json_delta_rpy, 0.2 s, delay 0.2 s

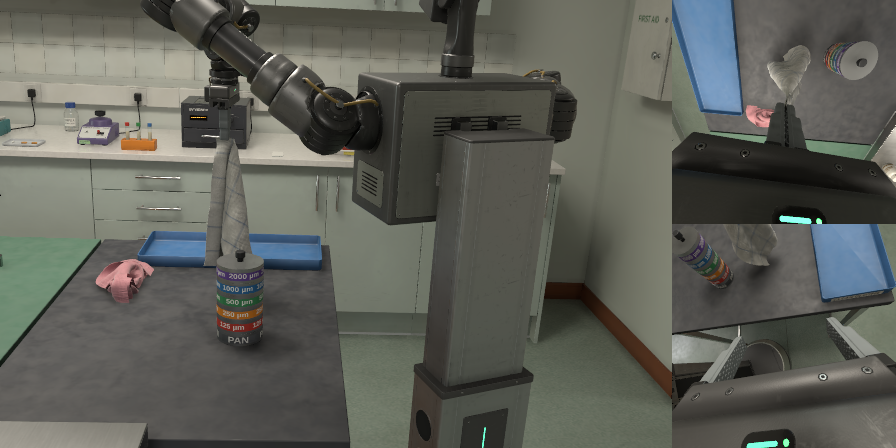R 419 -65 274, 14 66 -74, 97 -25 -4, 110. L 464 362 424, 2 -1 -100, -88 47 -2, 2. Base. Camera -1166 774 743, 87 -38 -30, -39 -92 5

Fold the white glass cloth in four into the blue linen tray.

{"right": {"position": {"x": 0.4, "y": 4.0, "z": -0.1}, "rotation": {"roll": 0.7, "pitch": -1.0, "yaw": 0.0}}, "left": {"position": {"x": 6.2, "y": -45.5, "z": 7.7}, "rotation": {"roll": 0.1, "pitch": 0.8, "yaw": 0.9}, "grip": 0.00}}
